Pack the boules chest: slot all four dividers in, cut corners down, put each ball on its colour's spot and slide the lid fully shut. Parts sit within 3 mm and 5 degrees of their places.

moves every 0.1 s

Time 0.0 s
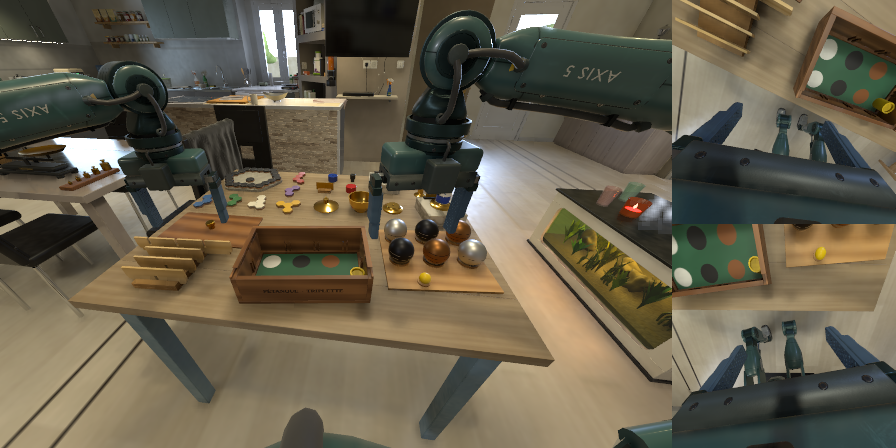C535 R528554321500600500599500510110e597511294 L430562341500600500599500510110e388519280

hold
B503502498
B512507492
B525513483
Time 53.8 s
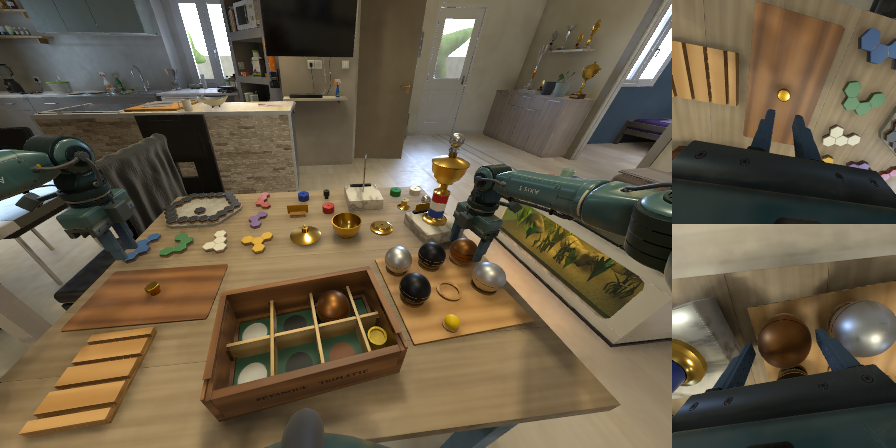C535 R591610374500600500522500402085e600540301 L383587348500600500491500600025e377535273

hold
R500500500
hold
hold
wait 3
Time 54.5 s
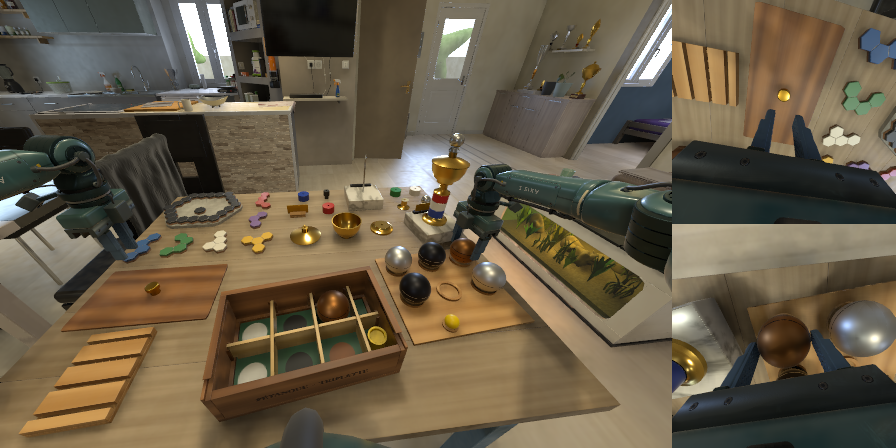C535 R591610374500600500522500402072e600540301 L383587348500600500491500600025e377535273

R500487500
R500471500
R499449501
R496437498500499500500e500472496
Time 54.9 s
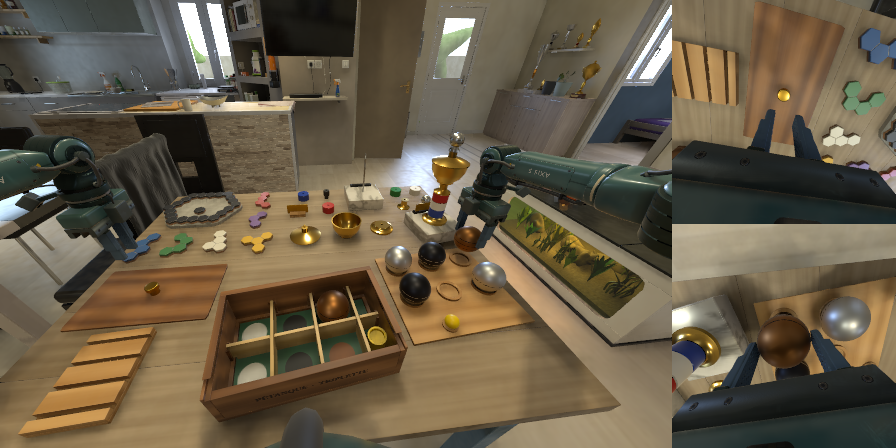C535 R591596374500600500522500403072e600536300 L383586348500600499491501600025e377535273

R485441489500493500500e505471491
R471454478500485500500e511476486
R459474468500479500500e515485483
R451489462500476501500e513491486
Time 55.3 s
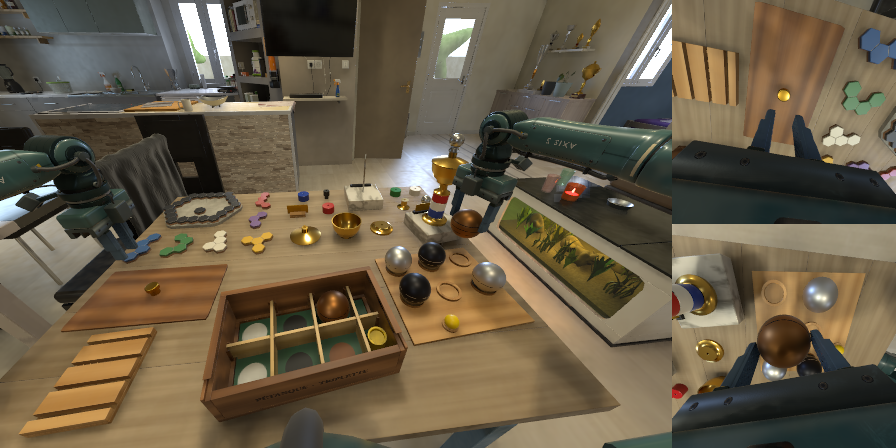C535 R577581364501600500545500411072e604526295 L383587348500600499491501600025e377535273

R448498460500474501500
R447498459500474500500
R448498459499474500500
R448498460499473501500
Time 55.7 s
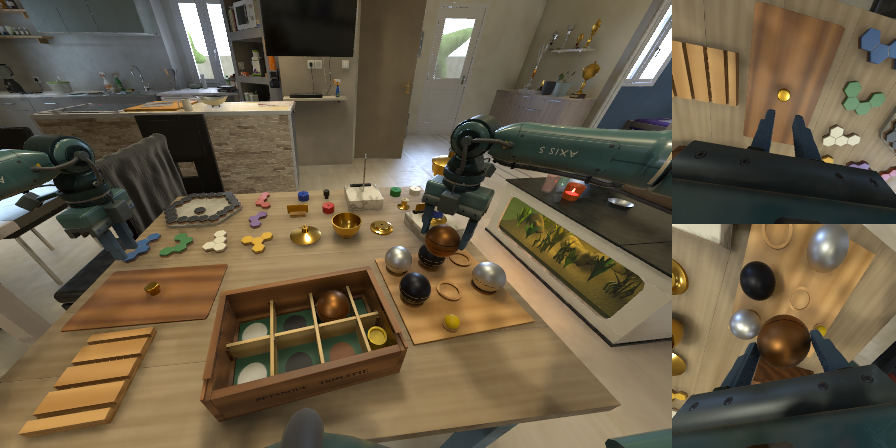C535 R555580347501600500575500434072e607524292 L383586348500600499491501600025e377535273

R447498460500473501500e490494507
R446498459500474500500e485491510
R447498459500474500500e480490513
R447499459499474501500e476491515
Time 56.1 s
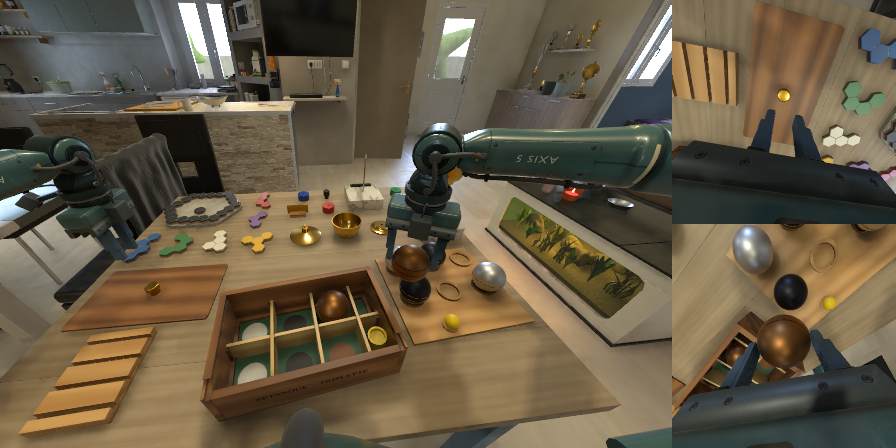C535 R533581330501600501595500468072e601521296 L383587348500600499491501600025e377535273

R447498459499473501500e470490517
R447498460500473500500e465491519
R448499461500474500500e460492519
R451501462499476501500e458494517
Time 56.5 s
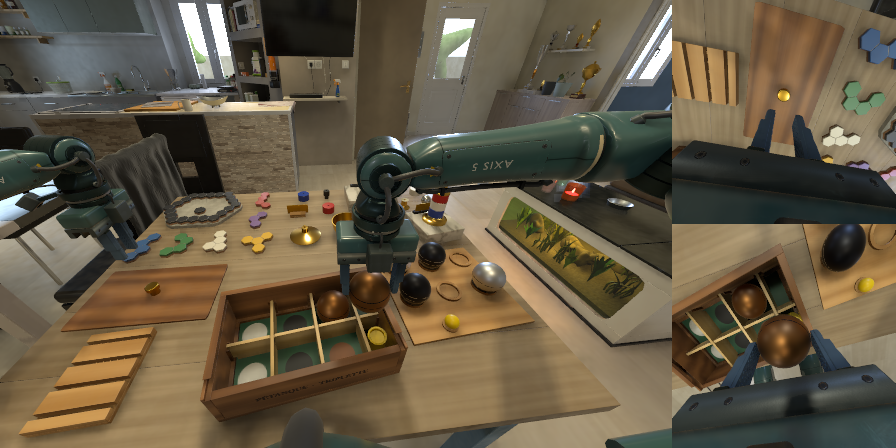C535 R513581315501600501600499502072e586518304 L383587348500600499491500600025e377535273

R463505471499482501500e466499513
R475509481500488501500e475502509
R488507491500494501500e487501504
hold
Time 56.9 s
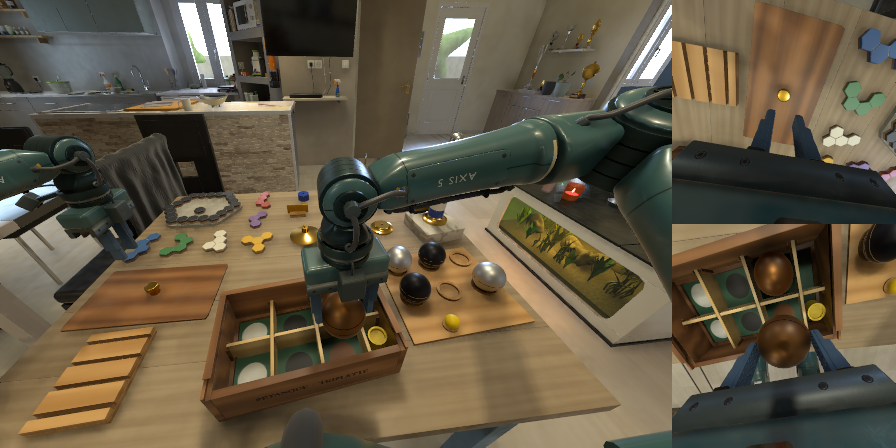C535 R501584306500600500598500521072e576517308 L383587348500600499491501600025e378535273

hold
R500498500500500500500
hold
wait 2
R500507500
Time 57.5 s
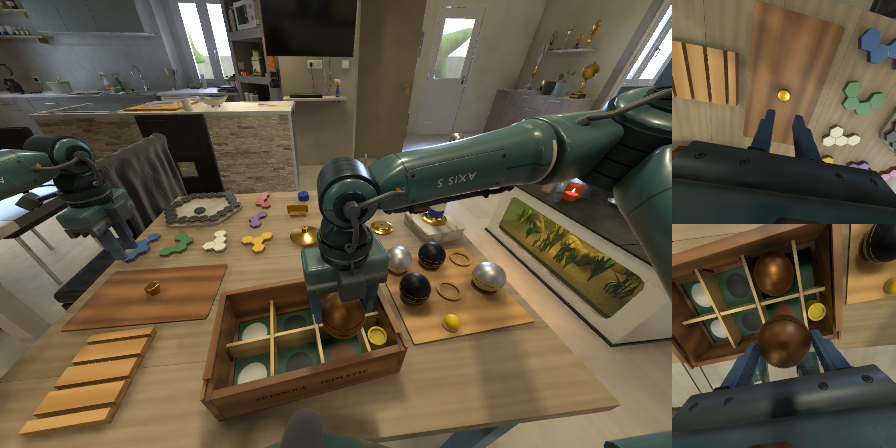C535 R501584307500600500598500522072e575517308 L383586348500600499491500600025e377535273

R501518500
R501529500
R500533500
R500532499
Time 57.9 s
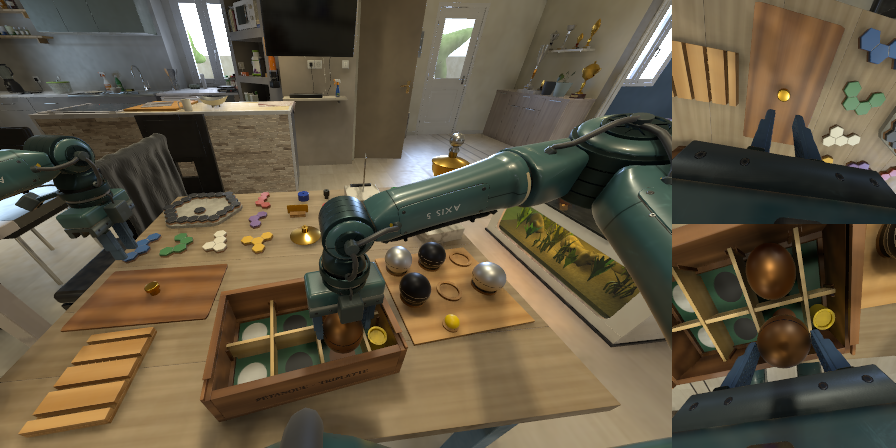C535 R501596307500600500598500522072e574524311 L383586348500600499491500600025e377535273

R501527499
R501521500
R500514500
R500506500
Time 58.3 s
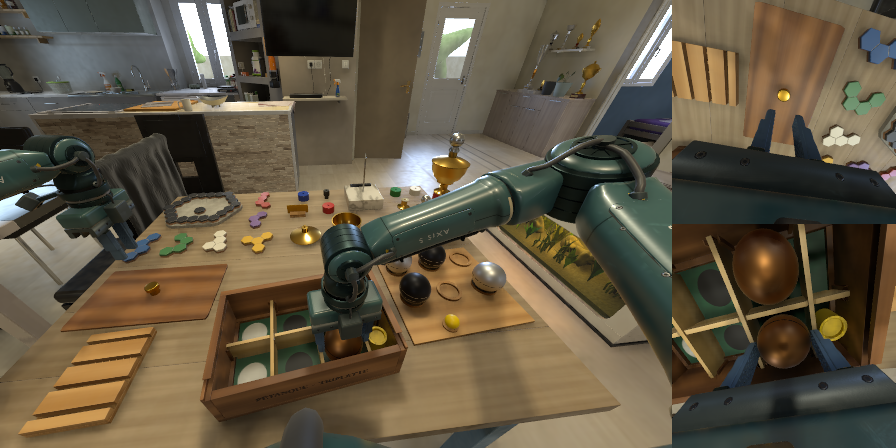C535 R501607307500600500598500522072e573529312 L383586348500600499491500600025e377535273

hold
R501501499500499500500
R501502499
Re499500500
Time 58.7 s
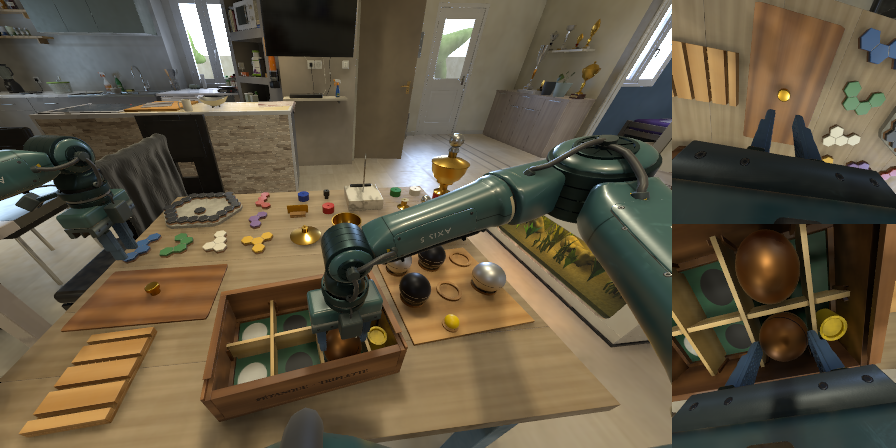C535 R501606307499600501597501522064e573529312 L383587348500600500491500600025e377535273

hold
hold
hold
R500504499499500500513
hold
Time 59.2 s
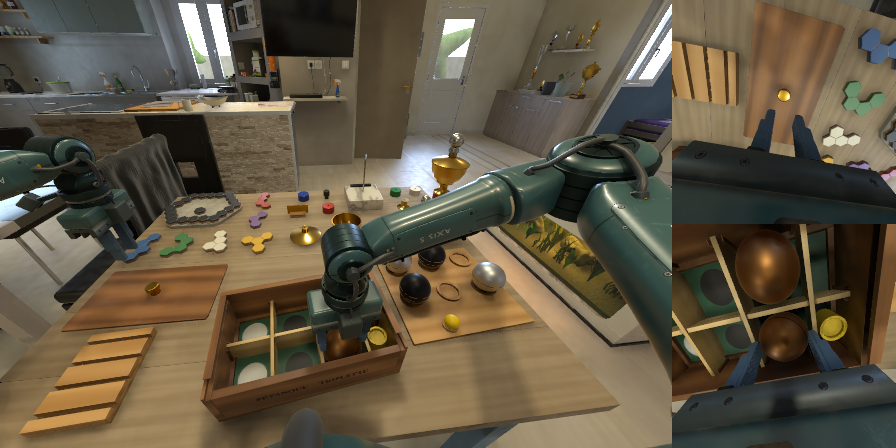C535 R501607307499600500597501522069e573529313 L383587348500600500491500600025e377535273

R501503500
hold
hold
hold
R500489500
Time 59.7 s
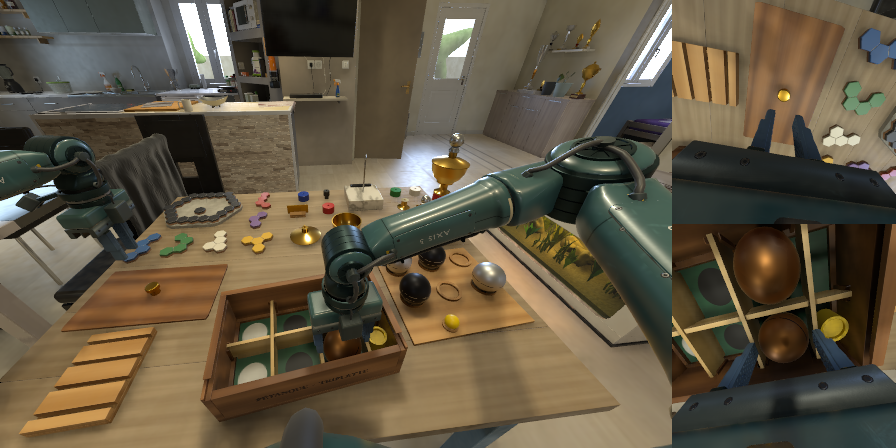C535 R501607307499600500597501522077e573530313 L383587348500600500491500600025e378535273

R501476501
R507464506e512478491
R516459512e521477487
R528469522e532488485
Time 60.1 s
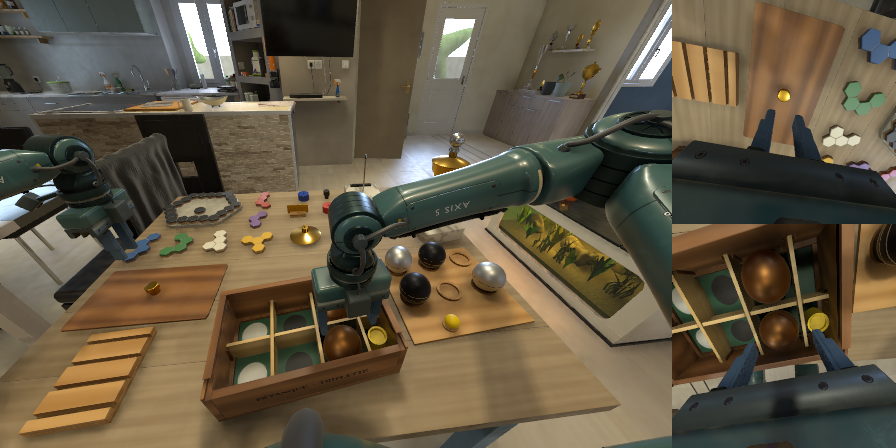C535 R505593309499600500597501522077e579522309 L383586348500600499491500600025e378535273

R539486531e538502485
R545497536
R546500537500500499500
R546500537
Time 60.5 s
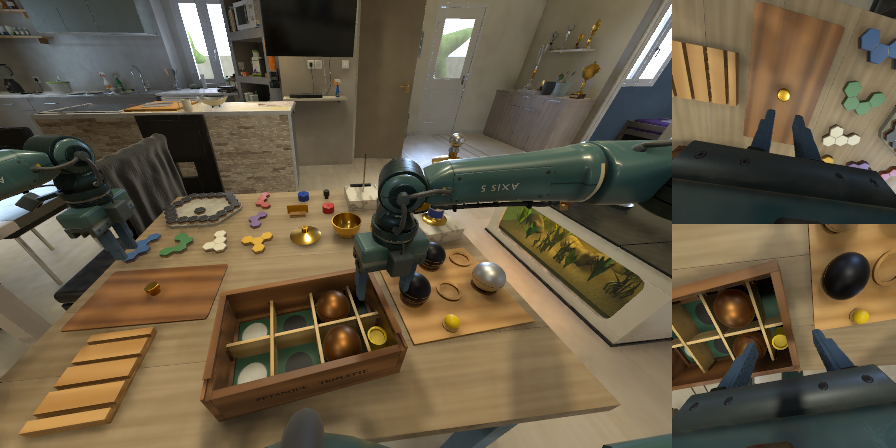C535 R523590324499600500597501523077e595524302 L383586348500600500491500600025e377535273

R545501536
R544504535
R541509532e514505490
R528515523e507504495
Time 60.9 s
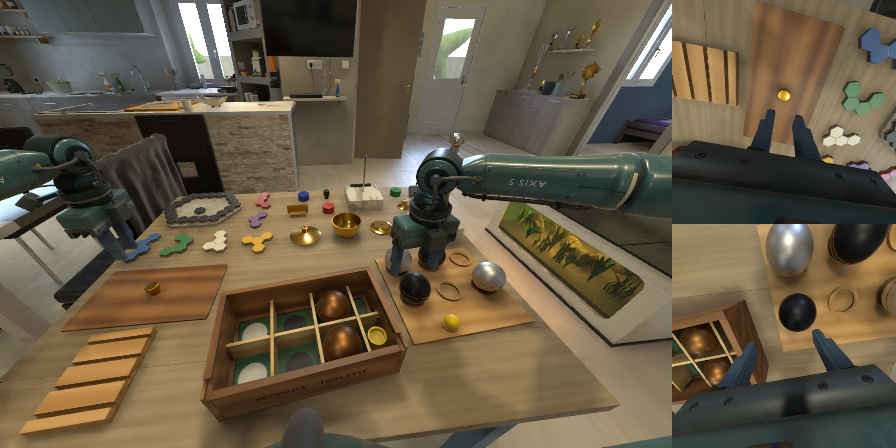C535 R542592338499600500597501522077e604528296 L383587348500600500491500600025e377535273

R514517512e503507499
R505512504
hold
R500500500
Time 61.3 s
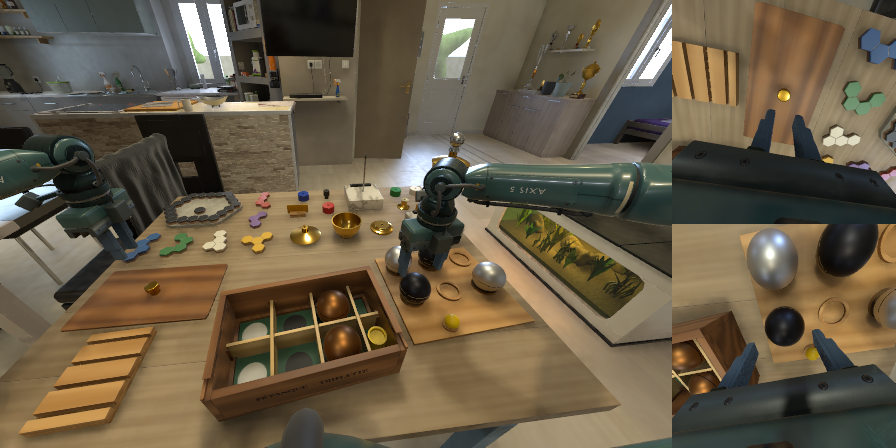C535 R546596341500600500597500522077e605530296 L383586348500600500491500600025e378535273

hold
hold
R500509500500501500508
R500518501
R500525501
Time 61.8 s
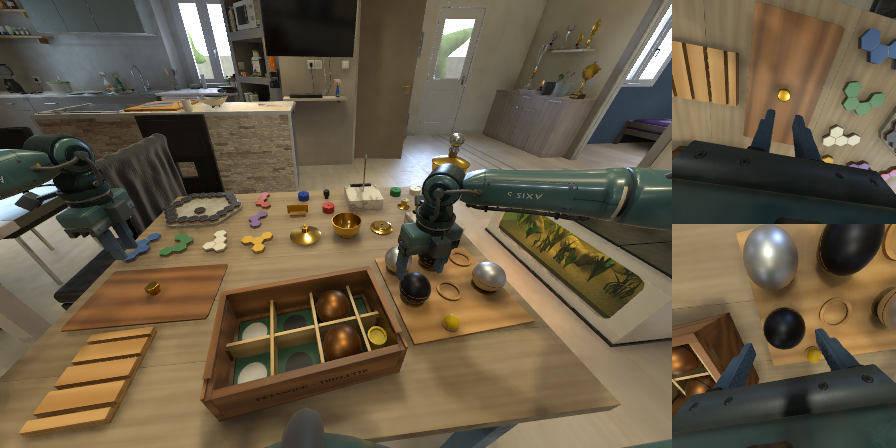C535 R546599341500600500598500522084e605531296 L383586348500600500491500600025e378535273

R500526500
R500523499
R501517500
R500509501
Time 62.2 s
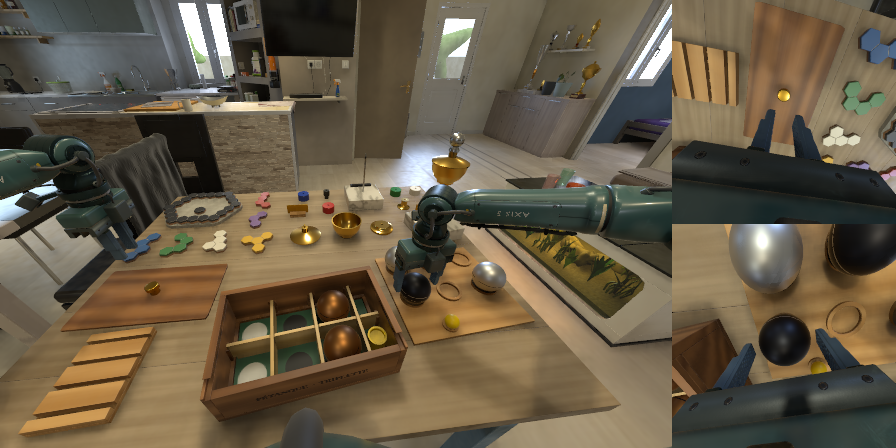C535 R546609341500600500598500522085e604535297 L383586348500600500491500600025e377535273

R500503500
hold
R500499500
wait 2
R500500500500500500477
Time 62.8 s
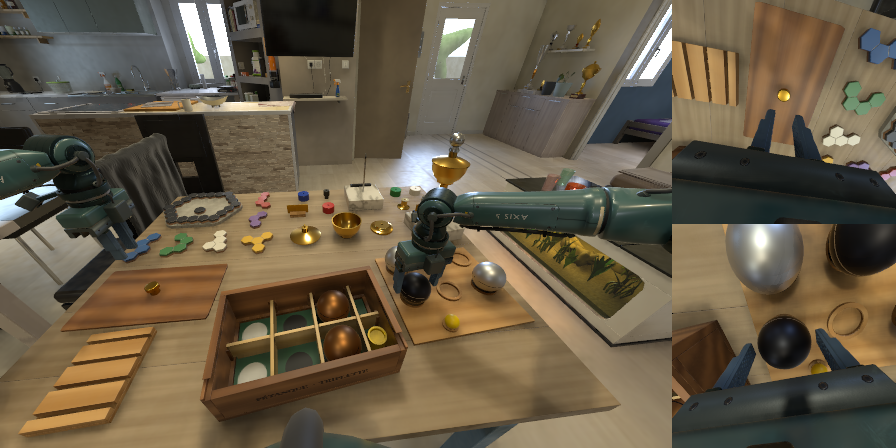C535 R546610342500600500598500522085e604536297 L383586348500600500491500600025e378535273

hold
hold
hold
hold
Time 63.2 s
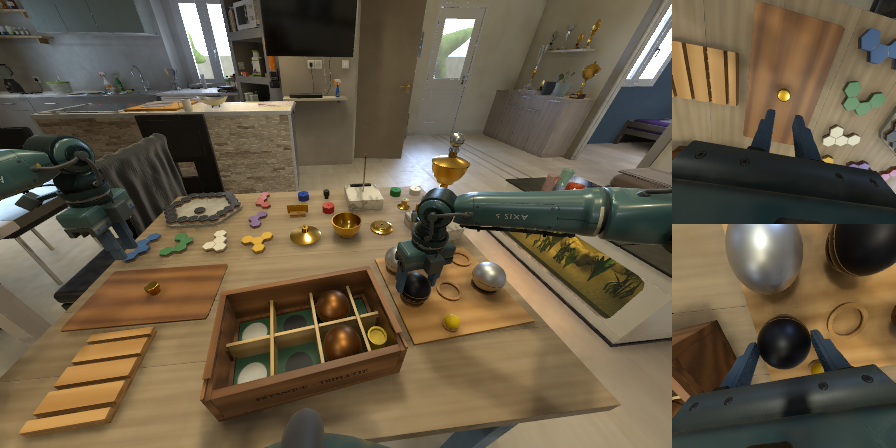C535 R546610342500600500598500522072e604536297 L383586348500600500491500600025e377535273

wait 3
R500488500
R500473500
R499454501
R497442499e500476495
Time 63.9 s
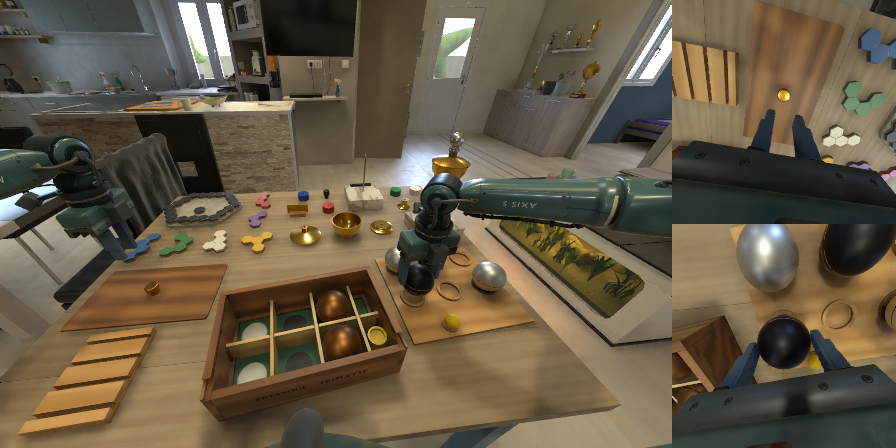C535 R546600341500600500598500522072e605532296 L383586348500600499491501600025e377535273

R488442493e495474498
R476450486e490477502
R462470477e482483509
R452487471e475486514
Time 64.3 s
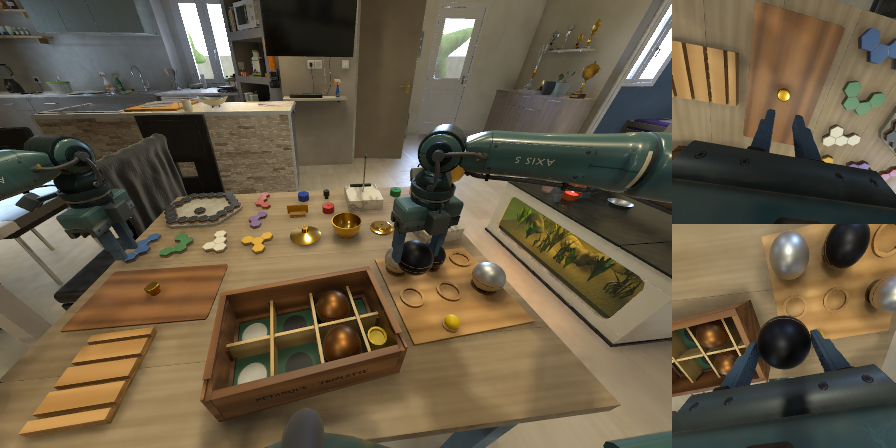C535 R536581336500600500598500522072e601523297 L383587348500600499491500600025e377535273

R448497468e469489517
R448497468e466489517
R448497468e463489516
R448498468e457488515
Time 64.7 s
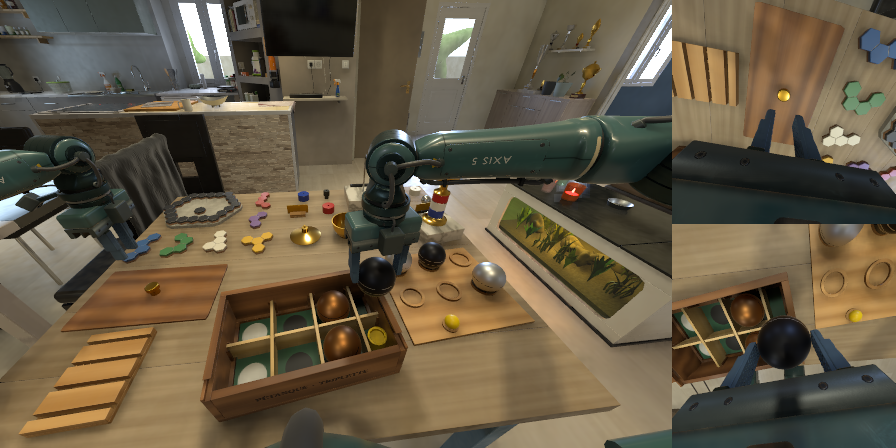C535 R514581322500600500598500522072e587518304 L383587348500600499491501600025e377535273

R447498468
R448498468
R449499469
R452501471500500500500
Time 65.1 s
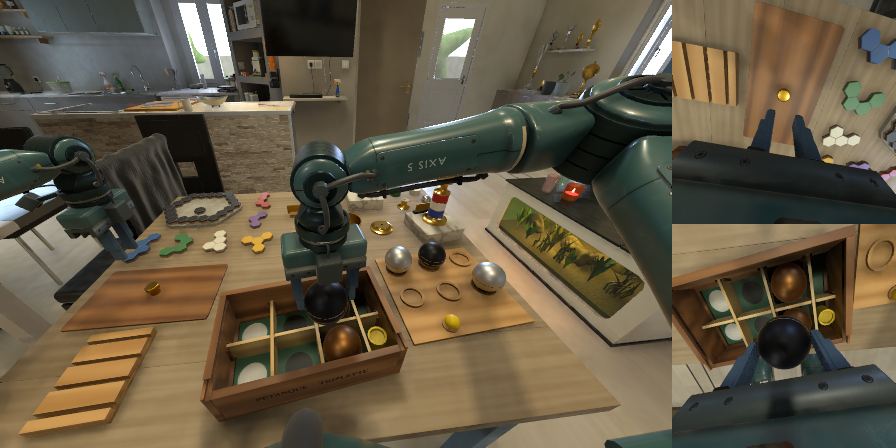C535 R494581310500600500598500522072e566515310 L383587348500600499491501600025e377535273

R464505478
R477508486e475500501
R490506494e488500500
Re497499499
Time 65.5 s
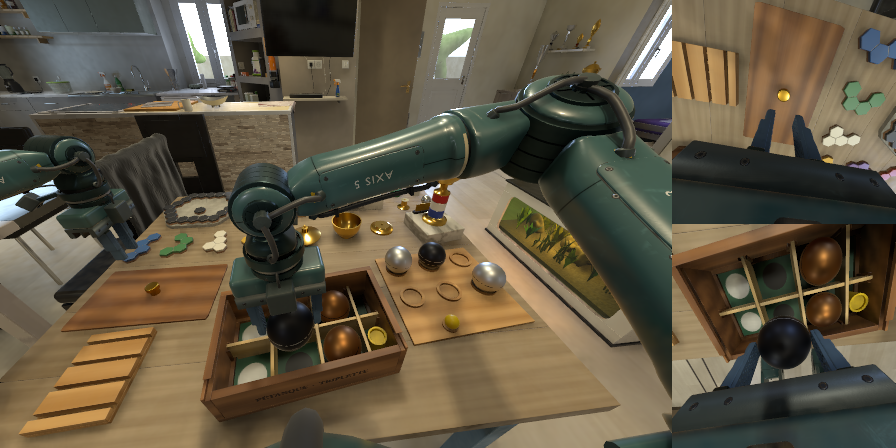C535 R480584302500600500598500522072e553515311 L383587348500600500491500600025e378535273

R500498500
hold
hold
hold
R501508500
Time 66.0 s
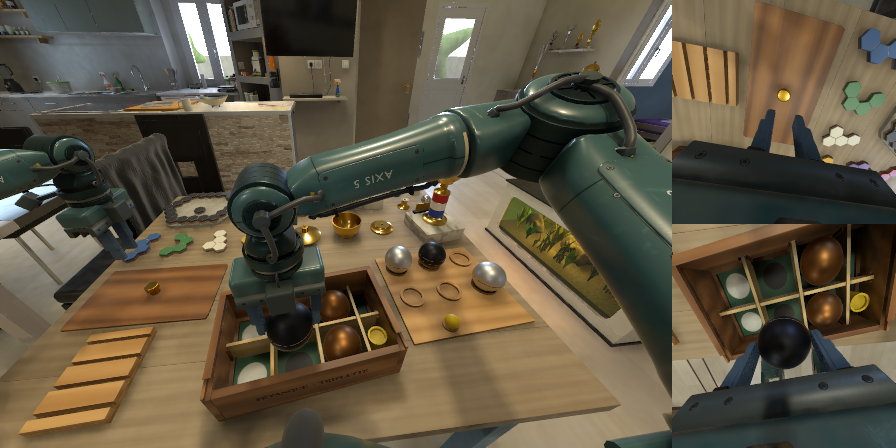C535 R480584302500600500598500522072e553515311 L383586348500600499491500600025e378535273

R501519500500500501500
R501528500
R500532500
R500532500
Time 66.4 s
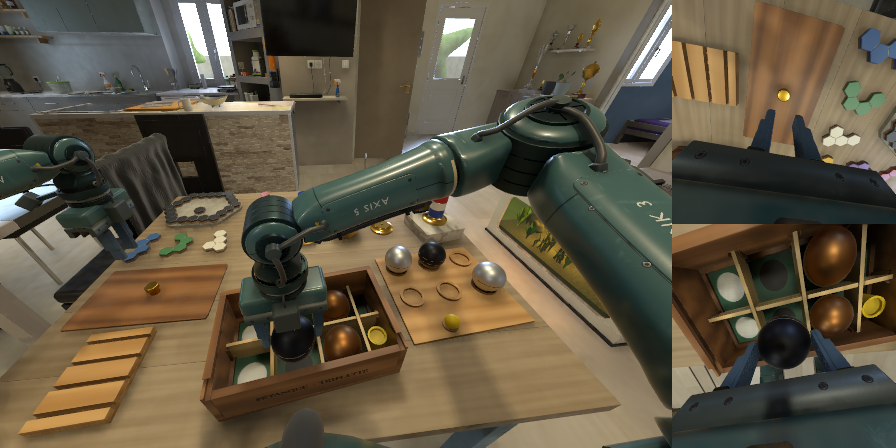C535 R480596302499600500598501522072e552521313 L383586348500600499491500600025e377535273

R500528500
R500521499
R501514499e496505501
R501505500e498500500
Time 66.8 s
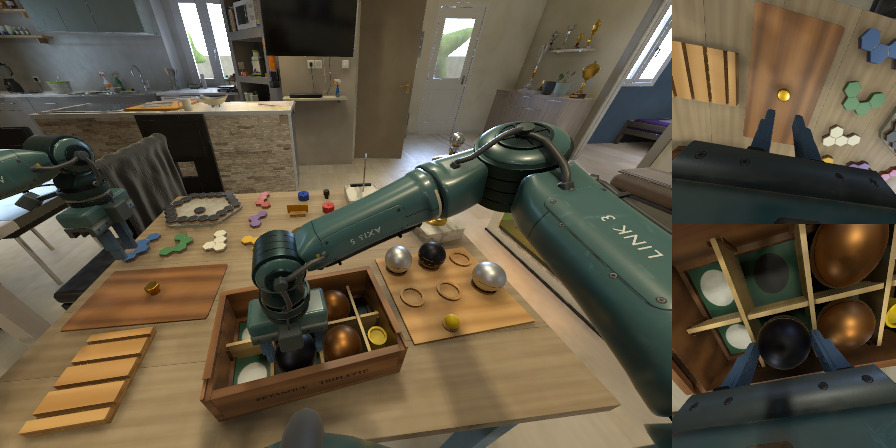C535 R480606302499600500598501522072e551526314 L383586348500600499491500600025e378535273

R500500500
hold
hold
hold
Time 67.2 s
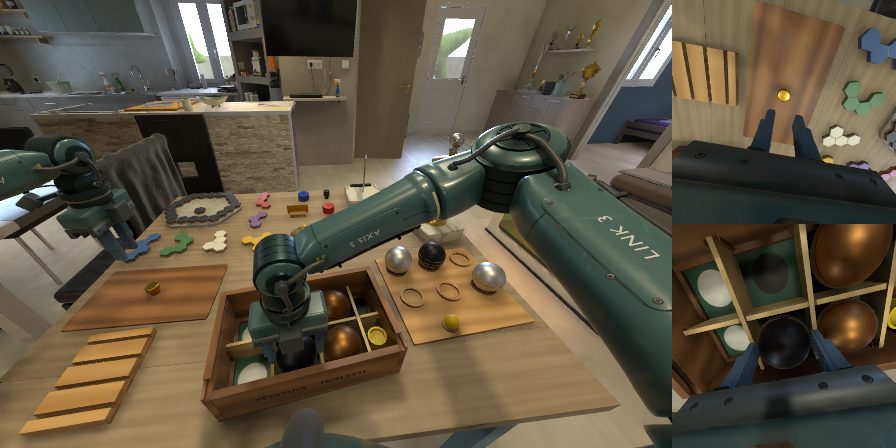C535 R480607302499600500598501522072e550526314 L383587348500600499491500600025e378535273

R500500500500499500510
R500500500500499500505
R500500500500500500500
hold
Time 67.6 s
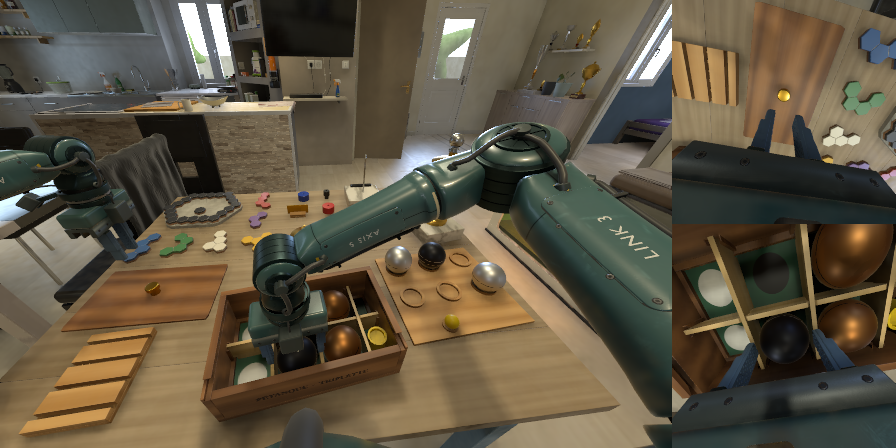C535 R480607302499600500598501522077e550526314 L383587348500600500491500600025e377535273

hold
hold
R500486500
R502471502
R512461509500503500500
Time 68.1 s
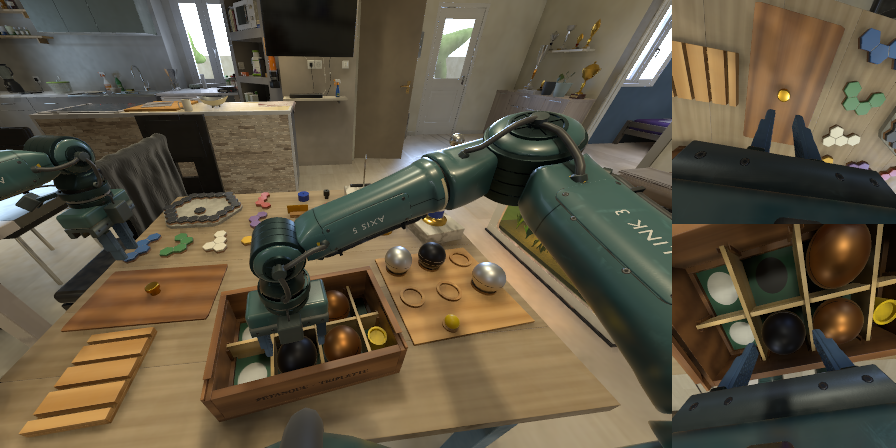C535 R481599303499600500598501522077e552523314 L383587348500600500491500600025e378535273

R524460519500507500500
R537472530500510500500
R546489537500512500500e548496492
R550499540499513499500e547501491
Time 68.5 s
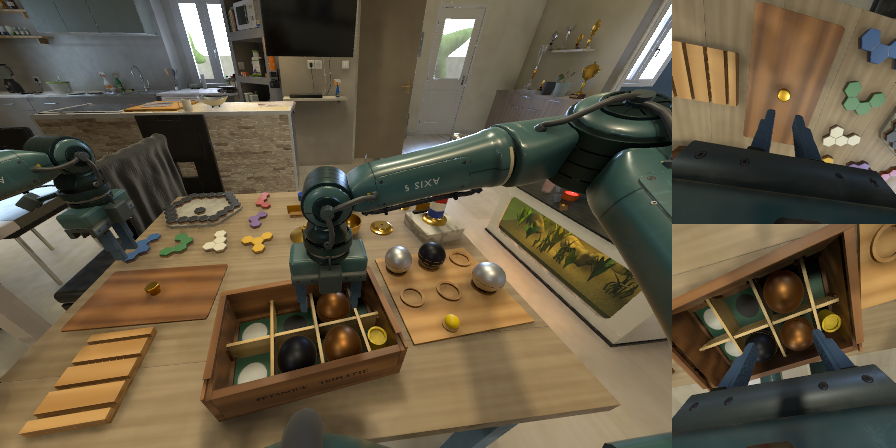C535 R498589316499600500600501506077e569518311 L383587348500600499491500600025e377535273

R551501541500514499500
R551501542500514499500
R551500541500513500500
R551500541500513500500
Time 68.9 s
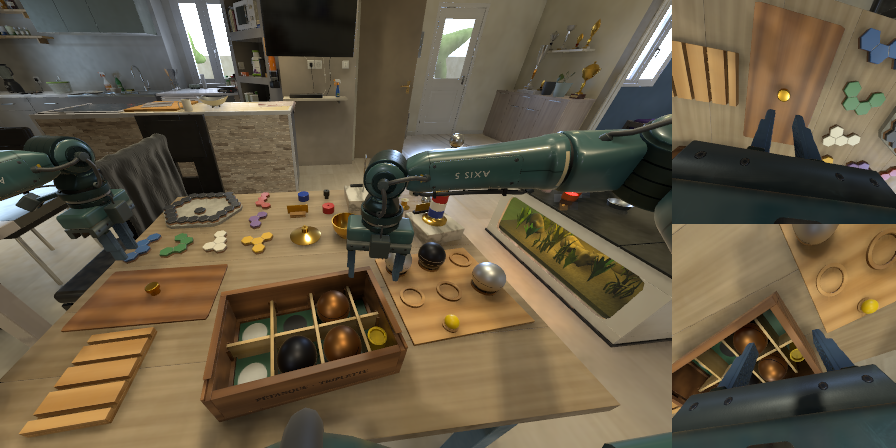C535 R517590332499600500599501488077e587522305 L383587348500600500491500600025e377535273

R551500541500514499500e525505488
R550500541500514499500e519504490
R550500541501513499500e515505492
R551501541501513499500e512507494
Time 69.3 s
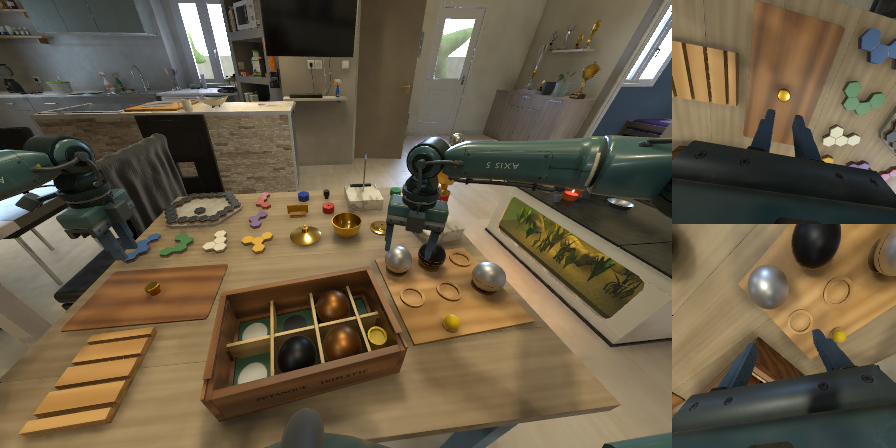C535 R542590351500600500594500466077e596524301 L383587348500600500491500600025e377535273

R551501541500514500500e507507497
R549502541500514500500
R546506538501512499500
R533514527501508499500
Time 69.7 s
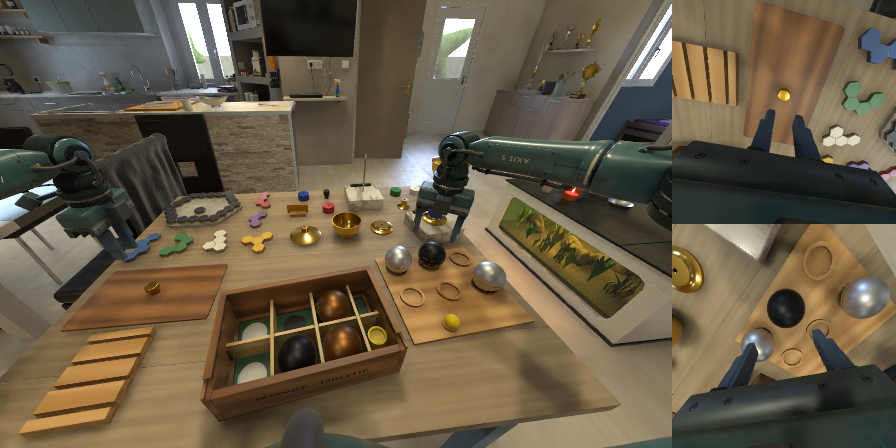C535 R563591367500600500586500449077e598528301 L383586348500600500491500600025e377535273

R518519515501505499500
R506514507
hold
R499500500500500500500
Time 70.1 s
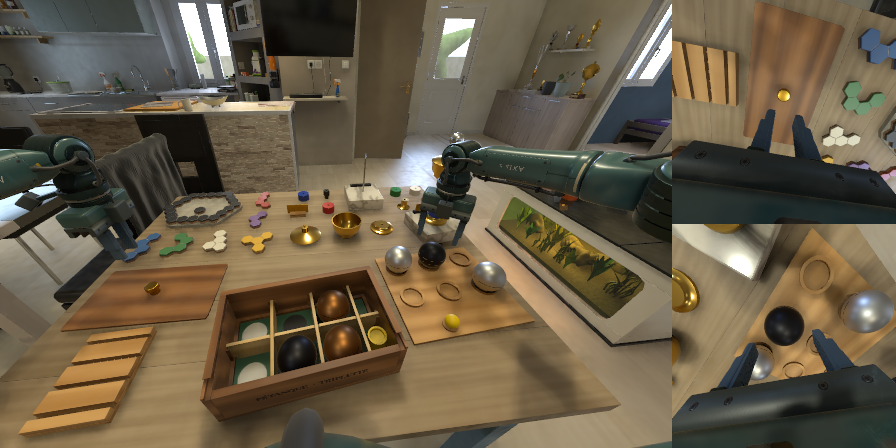C535 R566596370500600500584500446077e597531302 L383586348500600500491500600025e378535273

hold
hold
R500500500
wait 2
R501509501500500500508
R502519501
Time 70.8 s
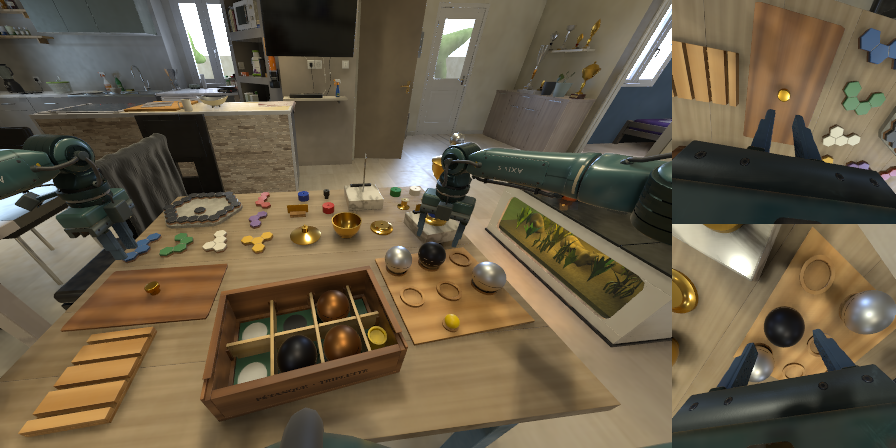C535 R566599370500600500584500446083e597531302 L383586348500600500491500600025e378535273

R501526501
R500527501
R500522500
R500517500
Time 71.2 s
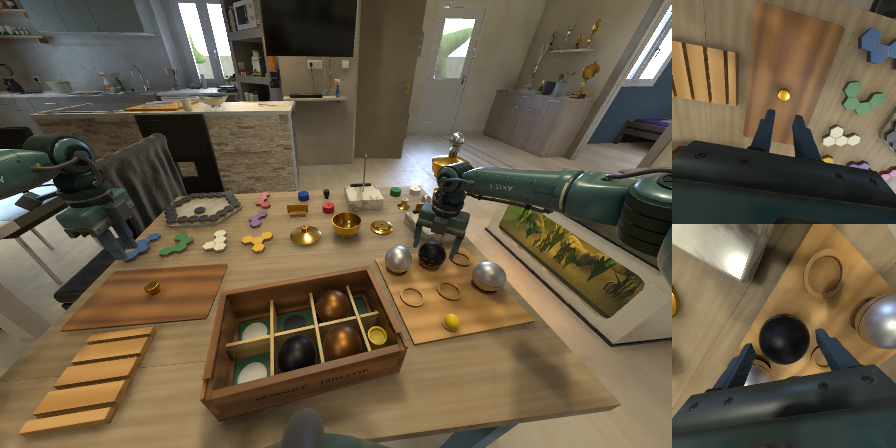C535 R567609370500600500584500446085e596536303 L383586348500600499491500600025e377535273

R500509500
hold
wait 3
R500500500500500500477
hold
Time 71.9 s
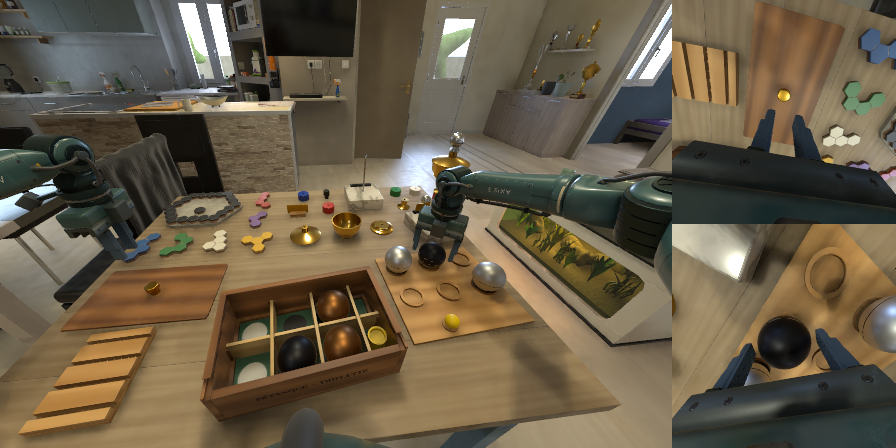C535 R567610370500600500584500446085e596537303 L383586348500600500491500600025e378535273

hold
hold
hold
hold
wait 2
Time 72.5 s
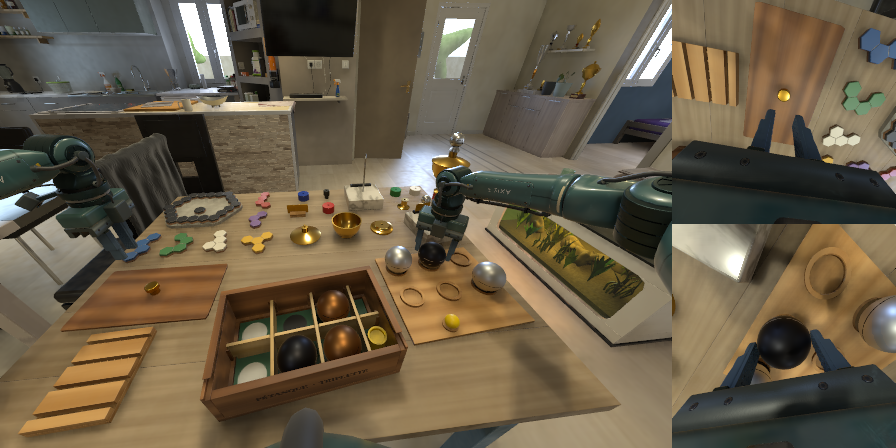C535 R567610370500600500584500446072e596537304 L383586348500600500491500600025e377535273

R500488500
R500473500e501485498
R499454501
R497441499
